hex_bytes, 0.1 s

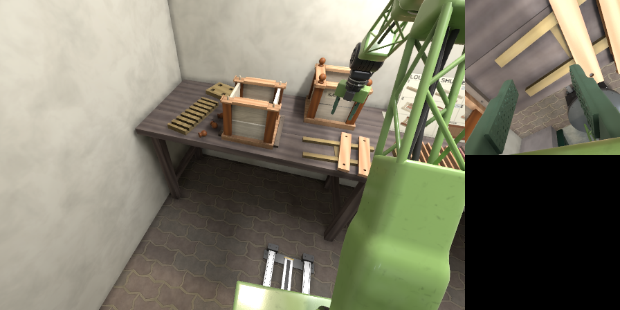R 466 532 761, 0 100 0, 81 0 -59, 61. Base. Camera 723, 0 71 70, 100 0 0

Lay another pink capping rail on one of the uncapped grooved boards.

7F38D48D280A80975D694800800800
